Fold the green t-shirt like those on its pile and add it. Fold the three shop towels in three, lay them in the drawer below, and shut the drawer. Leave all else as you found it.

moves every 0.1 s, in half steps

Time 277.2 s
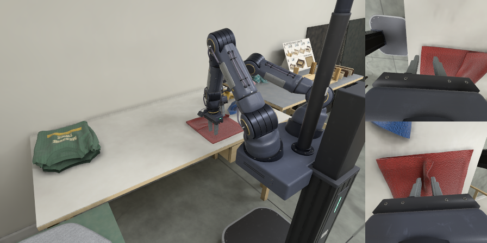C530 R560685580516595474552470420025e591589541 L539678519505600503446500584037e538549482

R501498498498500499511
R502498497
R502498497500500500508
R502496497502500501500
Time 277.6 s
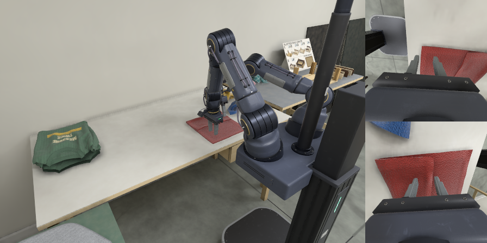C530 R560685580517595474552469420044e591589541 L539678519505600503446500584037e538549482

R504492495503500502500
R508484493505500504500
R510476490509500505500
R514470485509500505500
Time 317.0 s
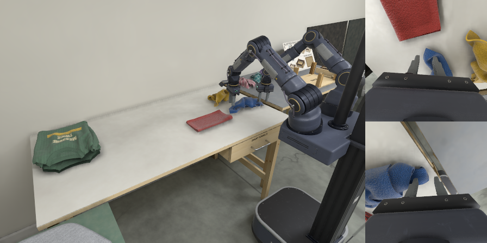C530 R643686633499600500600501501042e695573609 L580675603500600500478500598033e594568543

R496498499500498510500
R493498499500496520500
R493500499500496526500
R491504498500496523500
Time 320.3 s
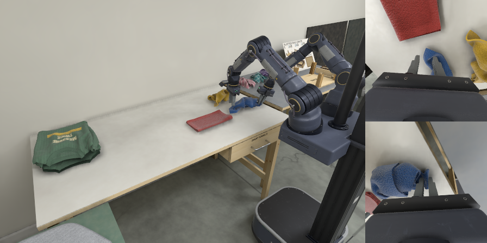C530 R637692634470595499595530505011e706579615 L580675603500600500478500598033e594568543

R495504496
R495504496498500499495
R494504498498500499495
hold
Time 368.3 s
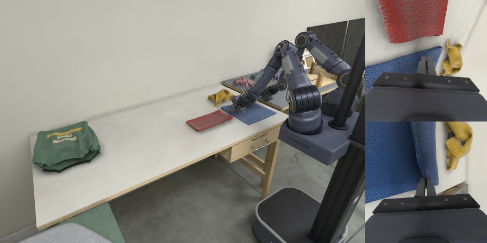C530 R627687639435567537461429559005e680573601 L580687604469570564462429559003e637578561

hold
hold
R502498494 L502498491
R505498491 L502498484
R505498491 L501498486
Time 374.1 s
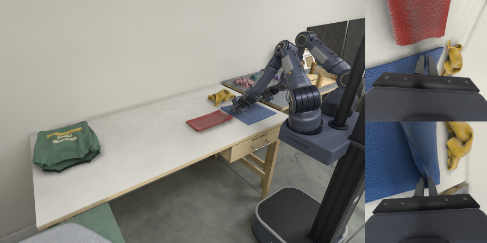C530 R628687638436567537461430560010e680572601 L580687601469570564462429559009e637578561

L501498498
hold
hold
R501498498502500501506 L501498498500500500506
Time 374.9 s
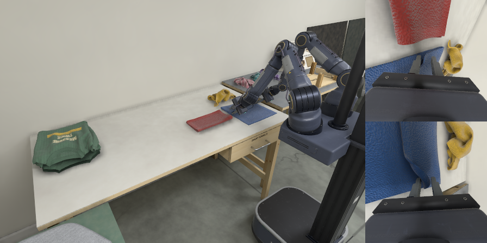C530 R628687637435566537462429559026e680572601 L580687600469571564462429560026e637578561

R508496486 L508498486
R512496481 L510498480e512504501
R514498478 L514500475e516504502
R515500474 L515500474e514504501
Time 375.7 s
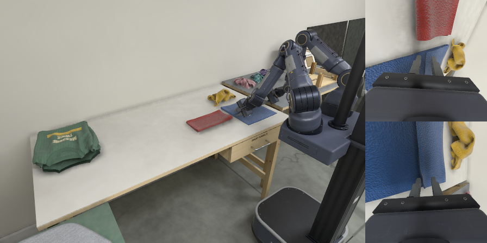C530 R634686628435566537462429559026e679570599 L586687591469570564462429559026e643578561

R517498472497500495500 L515496474495500496500e505490494
R518496474492502491500 L514496475489500494500e494476488
R517490475490502487500 L513490477486500492500
R517486475488502483505 L514486475483500489505
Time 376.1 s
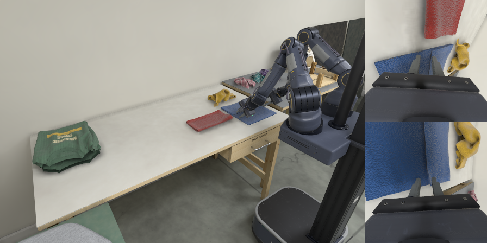C530 R638686622440572535458435563029e680566596 L590686586472576559459435564029e642572558

R517480475486504482500 L514482475480500490500
R517478472485504481500 L514478478480500490500
R517478472485502481500 L514476478481500488500
R517476475486502482500 L513476477481500488500
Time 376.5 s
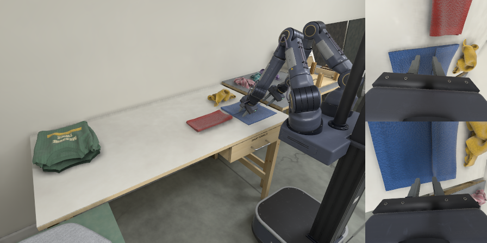C530 R642682617452583528451448570031e684556590 L593682581479585547454448572031e634559549

R517478475486504482500 L512478479480500490500
R515482474485504483503 L513482480480500490503
R514488475485502483500 L512488479482498491500
R516494477486502482504 L512494479482498491504
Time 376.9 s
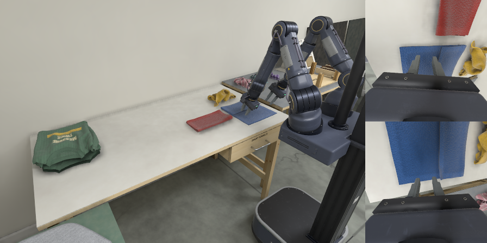C530 R645678612464591519447463576031e690551587 L596678577486593535450463578031e620549538

R516496477486504482500 L513496480481500488500
R514498475486504482500 L510498480481500488500
R514500475486504482500 L510498480483500489500
R514500475485502483500 L513498480481500488500
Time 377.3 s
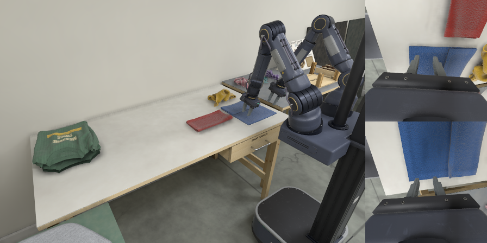C530 R649678607478597511445478581035e691550587 L598678573493597522447478582035e601549528

R516498477485502483500 L513498480480500490500
R514498478486504482503 L514500483482500491503
R514500475486504482500 L515500481481500488500
R513500477487502485500 L511500483483500489500
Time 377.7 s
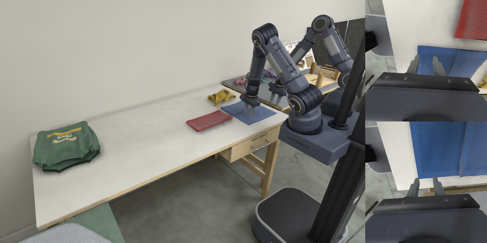C530 R652678603491600501445495584035e692550587 L600678569501600508446494584035e593552524

R508498486492502491500 L507500488489500494500
L505498497497500498500
R501498498500500500500
hold
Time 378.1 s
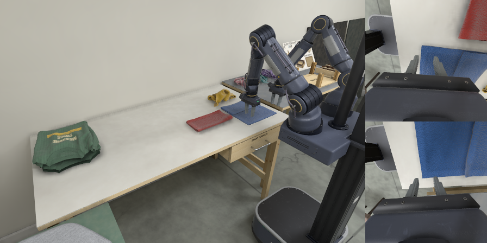C530 R653678601495600497446500584038e691551588 L601678568505600503446500584038e591553524

hold
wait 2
R503500500
L500500497
R501500498
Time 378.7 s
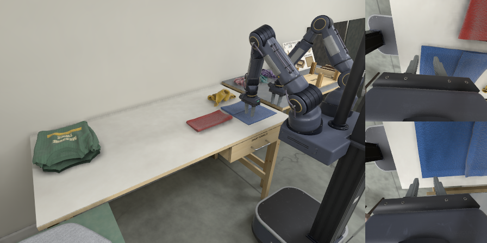C530 R653678601495600497446500584038e691551588 L601678568505600503446500584038e591553524

L500500497
R500500500
hold
R501504498 L501504498
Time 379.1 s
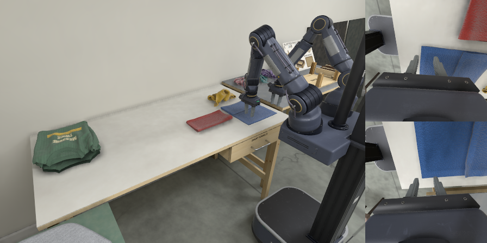C530 R653678601495600497446500584038e691551588 L601678568505600503446500584038e591553524

R502522497 L501522498
R504544498 L501544498
R503550500 L503550500
R504546498 L504546498
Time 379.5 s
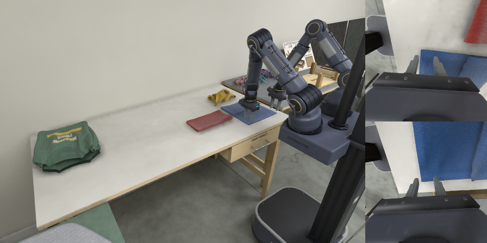C530 R653687601495600497446500584038e687556591 L601687568505600503446500584038e590558530

R504540498 L502540497
R503532500 L501532498
R501522498 L501522498
R501512498 L502512497
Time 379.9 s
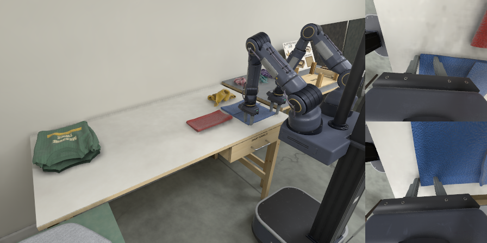C530 R653693601495600497446500584038e682561594 L601693568505600503446500584038e591563535

L502506497
R501506498498500499494 L501506498498500499491
R501506498498500499500
R501506498498500499492
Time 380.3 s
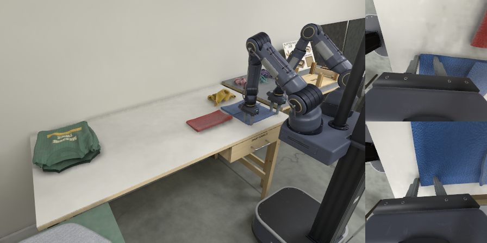C530 R653693601495600498446499584036e682561594 L601693568504600504446499584038e591563536

hold
L504506495497500500490
L503506492497500500503
R504506495498500499496 L502506494498500499504
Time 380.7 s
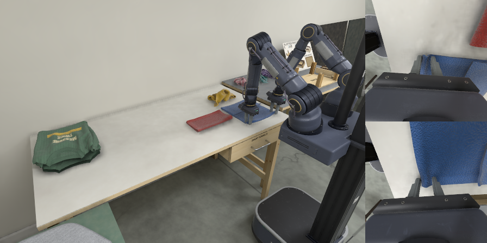C530 R653693602495600498446499584027e682561594 L601693568504600504446499584023e591563536

R502506497 L502506497
R501506498498500499493 L501506498498500499497
R500506500 L499504502
R500506500498500499495 L498504499498500499494
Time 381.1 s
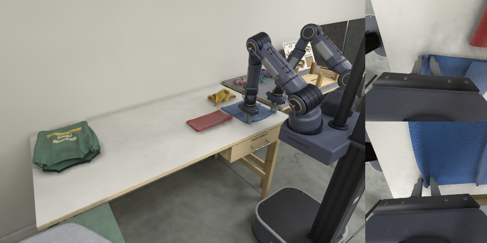C530 R652693602495600498446499584015e682562594 L601693569504600504446499584015e591563536

R500506503 L499506502
R502506501498500499495 L499506502498500499496
R500506503 L498506503
R500506503498500499497 L499506502498500499496
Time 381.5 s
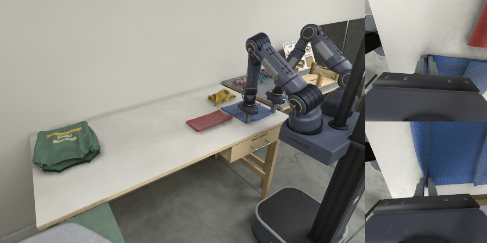C530 R652693603495600498446499584005e682562594 L600693570504600504446499584006e590563536

R499506504 L498506503
R500506503 L499506502
R498506503 L498506503
R496506505 L496506505
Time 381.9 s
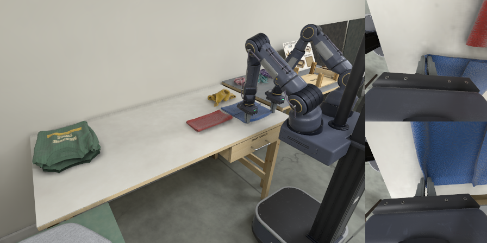C530 R651693604496600498446500584005e682562595 L600693570504600503446500584005e590564536

R498506506 L495506506500500500490
R499500504 L496500505
R499488504502500501500 L499488502502500501500
R498476503503500502500 L499476502503500502500
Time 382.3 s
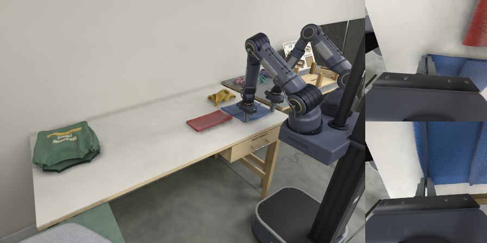C530 R651692605495600498446499584005e683562595 L599692572504600504446498584004e590564535

R498466503505500504500 L499466504505500504500
R498464506506500505500 L497464508505498504500e502478478
R495464509506500505500 L495464509505500504500
R493462512506500502500 L493462512506500502500
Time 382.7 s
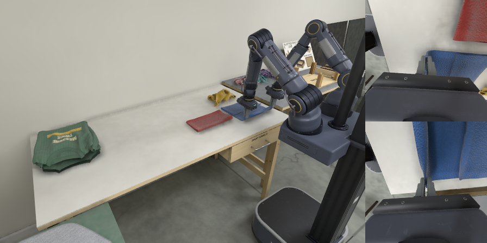C530 R650684607492600502446494584005e686556591 L598684574501600508446494584004e591558531

R493462515504500501500 L491460515506500502500
R488460521503500502500 L487460520503500502500
R483460528 L486460527
R481462534 L481462534
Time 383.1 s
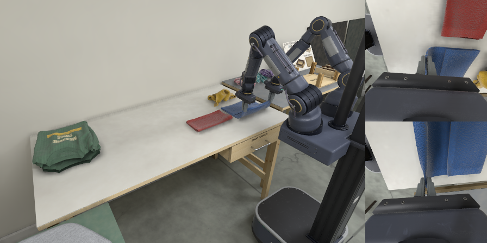C530 R646675612491600504446492584005e691553589 L595675579500600510446492584004e591555526

R478468538 L478468538
R475476542498500499500 L475476542498500499500
R473482545495500496500 L474484546495500496500
R472488549491500495500 L470488548494500495500
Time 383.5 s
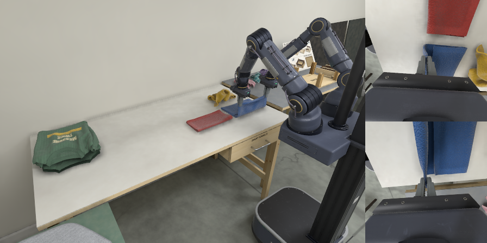C530 R640671622493600501446495584005e692555592 L589671589502600507446495584004e589557527

R470492548491500495500 L472492549491500495500
R472496549492500494500 L472498549491500495500e481546534
R472504546492500494500 L473506547491498495500
R473514547491500495500 L470514545491498493500
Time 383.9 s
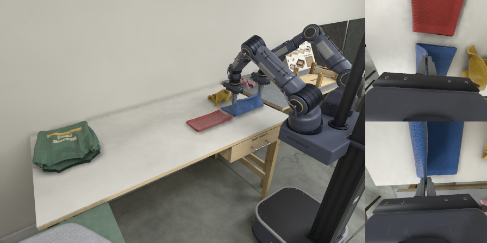C530 R634671633498600494446504584005e687564599 L582671600506600500446503584004e585566534

R474522543491500495500 L475522542491500493500
R478526538491500495500 L479526537491500495500
R480528532492500494500 L483528532492500497500
R486530527494500495500 L485528526494500495500
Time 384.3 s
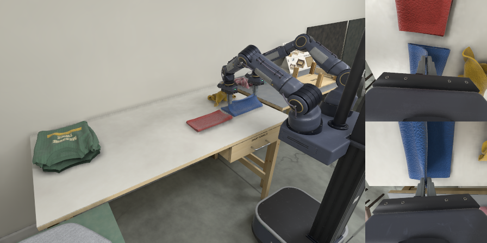C530 R628677641502599488446512583005e681577604 L577677608510599494446511583004e584579542

R487530523495500496500 L486530522494500495500
R488530519496500499500 L489530517494500498500
R491532515496500499500 L492530514496500499500
R496530512497500498500 L494528511497500498500
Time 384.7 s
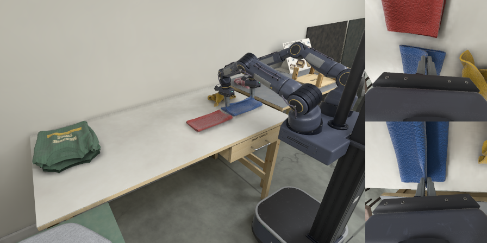C530 R626683645504599484446515583005e676590607 L575683611512599490446515583004e585590548

R497526508497500498500 L495526509497500498500
R496518505 L498520506497500498500
R499508502
hold
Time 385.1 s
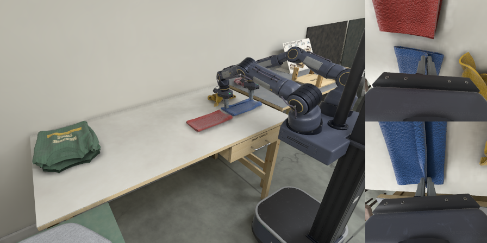C530 R625688647505598483446517583005e674596608 L574688613514598489447517583004e585597551

hold
hold
hold
R500498500500500500507 L500498500500500500510
R498498503500500500516 L498498503500500500517
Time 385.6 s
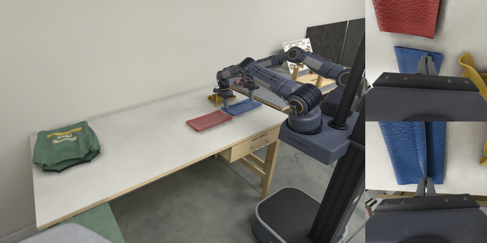C530 R625687647505598483446517583005e674596608 L574687613514598489447517583004e585597551

R496500505 L496500505
R498500506500500500519 L496500505500500500524
R497500508 L496500505
R497500508 L497500508500500500514
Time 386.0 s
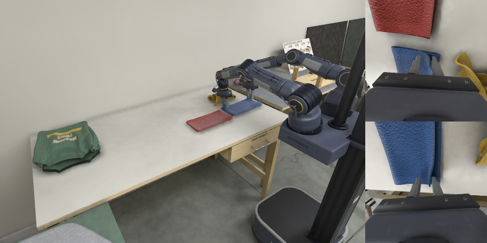C530 R624688649505598483446517583028e673600608 L572688615514598489447517583030e586600552

R494502508503500502500 L495500509502500501500
R493500512506500502500 L493500512505500504500
R491498515509500505500 L489498514508500506500
R491500515511500506500 L489500517509500507500
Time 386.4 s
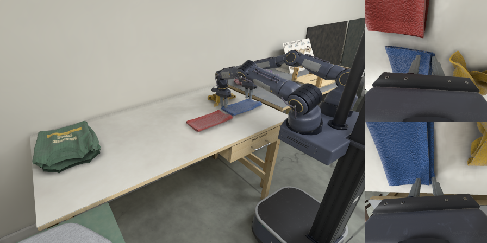C530 R622688652502599487446512583028e672601608 L570688619511599493446512583030e587602553

R489498517509500507500 L489500517511500506500
R488498519509500507500 L489500517511500506500
R489498517511500506500 L489498517509500507500
R491500515511500506500 L491498515509500507500
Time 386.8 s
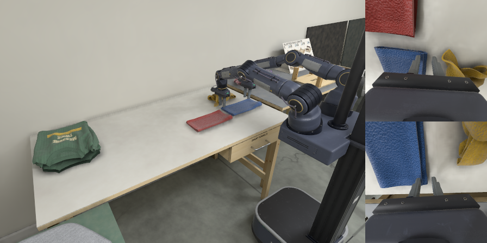C530 R619688656497600495446503584028e672601607 L567688623506600500446503584030e587601553

R493498512509500507500 L493498512511500506500
R495496509509500507503 L494496508511500506500
R498486506511500506500 L496486505511500506500
R499476502511500506504 L498474503511500506503
